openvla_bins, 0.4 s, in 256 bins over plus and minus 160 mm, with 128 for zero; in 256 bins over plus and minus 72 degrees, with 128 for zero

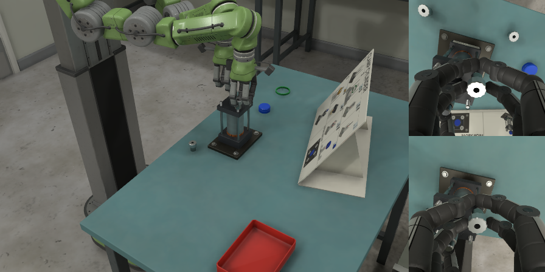R 120 -106 1343, 5 79 61, -38 58 -72, 0, tips 18 -7 142, 18 4 141, -18 18 146, -18 -18 146. L 73 -166 1426, 5 79 61, 38 -58 72, 0, tips 19 8 142, 18 -3 141, -18 -18 146, -18 18 146. Base. Camera 935, -5 -79 -61

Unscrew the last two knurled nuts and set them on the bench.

114 115 113 128 128 128 0 128 128 128 128 128 128 128 128 128 128 128 128 128 128 128 128 128 128 1 128 128 128 128 128 128 128 128 128 128 128 128 128 128 128
